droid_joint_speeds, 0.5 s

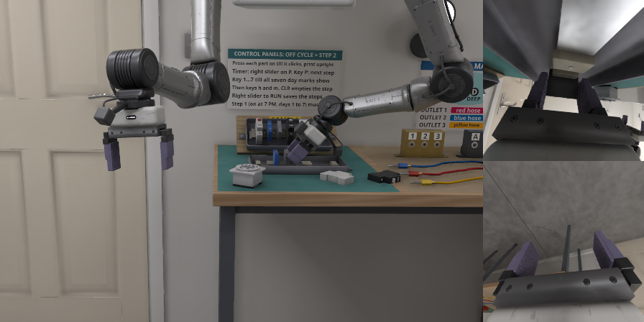R joints 18 -8 9 89 -5 -101 170, 515 -218 140, 8 9 -99, 4 -100 -9, 94. L joints -11 32 -100 105 -44 -43 42, -83 1 36, 16 -62 -77, 97 25 0, 50. Torso joints 761. Base. Camera 1403 165 377, -95 -20 -24, -21 98 2

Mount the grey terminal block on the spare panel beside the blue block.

[0.00, 0.00, 0.00, 0.00, 0.00, 0.00, 0.00, 0.00, 0.02, -0.01, 0.01, -0.04, 0.05, 0.00, -0.02, 0.57, -0.001, 0.000, 0.000, 0.000]
